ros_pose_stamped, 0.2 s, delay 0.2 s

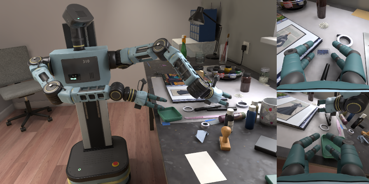R 417 389 40, 11 93 -36, 96 0 29, 13, tips 19 -15 131, 19 15 131, -19 15 131, -19 -14 131. L 422 688 28, -40 76 -50, 88 47 0, 46, tips 19 31 131, 19 -31 131, -19 -32 131, -19 31 131. Camera 1258 179 457, -92 11 -38, 15 99 -7
right_pose: {position: {x: 0.4167, y: 0.3890, z: 0.0404}, orientation: {x: -0.522, y: -0.637, z: -0.478, w: 0.305}}
right_gripper: {position: 0.0131}
right_thumb: {thumb_x: 0.0186, thumb_y: -0.0148, thumb_z: 0.1310}
right_index: {index_x: 0.0186, index_y: 0.0145, index_z: 0.1312}
right_middle: {middle_x: -0.0186, middle_y: 0.0145, middle_z: 0.1312}
right_ring: {ring_x: -0.0186, ring_y: -0.0145, ring_z: 0.1312}
left_pose: {position: {x: 0.4224, y: 0.6876, z: 0.0279}, orientation: {x: -0.448, y: -0.742, z: -0.257, w: 0.428}}
left_gripper: {position: 0.0464}
left_thumb: {thumb_x: 0.0186, thumb_y: 0.0312, thumb_z: 0.1312}
left_index: {index_x: 0.0186, index_y: -0.0315, index_z: 0.1311}
left_middle: {middle_x: -0.0186, middle_y: -0.0316, middle_z: 0.1310}
left_ring: {ring_x: -0.0186, ring_y: 0.0314, ring_z: 0.1310}

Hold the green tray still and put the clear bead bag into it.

right_pose: {position: {x: 0.4164, y: 0.3884, z: 0.0383}, orientation: {x: -0.523, y: -0.637, z: -0.478, w: 0.304}}
right_gripper: {position: 0.0000}
right_thumb: {thumb_x: 0.0186, thumb_y: -0.0071, thumb_z: 0.1310}
right_index: {index_x: 0.0186, index_y: 0.0069, index_z: 0.1312}
right_middle: {middle_x: -0.0186, middle_y: 0.0069, middle_z: 0.1312}
right_ring: {ring_x: -0.0186, ring_y: -0.0069, ring_z: 0.1312}
left_pose: {position: {x: 0.4199, y: 0.6915, z: 0.0292}, orientation: {x: -0.451, y: -0.739, z: -0.259, w: 0.427}}
left_gripper: {position: 0.0437}
left_thumb: {thumb_x: 0.0186, thumb_y: 0.0297, thumb_z: 0.1312}
left_index: {index_x: 0.0186, index_y: -0.0301, index_z: 0.1311}
left_middle: {middle_x: -0.0186, middle_y: -0.0296, middle_z: 0.1310}
left_ring: {ring_x: -0.0186, ring_y: 0.0304, ring_z: 0.1310}
